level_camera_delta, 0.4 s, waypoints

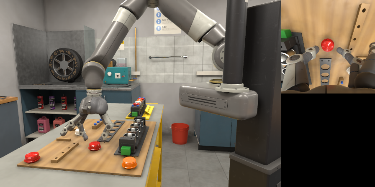R -198 301 783, -4 100 1, -99 -4 16, 56, tips 0 -41 176, 30 124 157, 0 39 178, -30 124 157. Base. Camera 369, 0 15 99, 100 1 0

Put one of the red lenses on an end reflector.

R498516501500500500501t500500499i500500500m500500500r500500501 B500500500
